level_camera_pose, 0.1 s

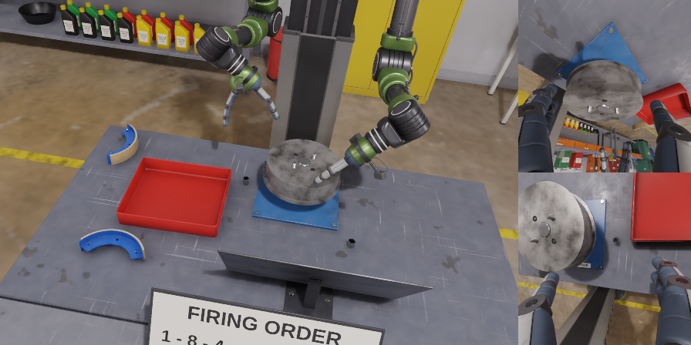R 30 762 1078, 20 95 -24, -98 21 2, 126, tips 0 -75 145, 12 74 146, -12 75 147. L 269 778 885, -30 89 35, -79 -2 -61, 126, tips 0 75 145, 12 -74 147, -12 -75 147. Base. Camera 1821, 5 67 74, 100 -7 0
R508691519520595476402521502126t500500500i500500500m500500500 L567695471470589535421498439126t500500500i500500500m500500500 B500500500

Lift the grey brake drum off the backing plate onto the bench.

R514691519524593472403520483126 L566707473467587538420497440126
